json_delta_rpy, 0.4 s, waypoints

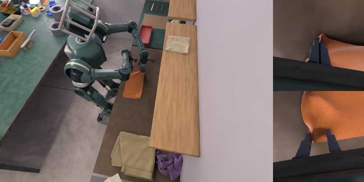R 325 158 795, 23 -2 -97, 0 -100 2, 35. L 439 159 794, 1 -6 -100, 1 -100 6, 2. Base. Camera 536 -771 1929, -9 52 -85, 99 17 0

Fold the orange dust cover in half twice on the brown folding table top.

{"right": {"position": {"x": -0.1, "y": -3.7, "z": -3.0}, "grip": 0.28}, "left": {"position": {"x": -0.4, "y": -0.4, "z": -2.1}, "rotation": {"roll": -0.1, "pitch": 0.1, "yaw": 0.0}, "grip": 0.03}, "base": {"forward": 0.0, "left": 0.1, "turn_left": 0.0}}
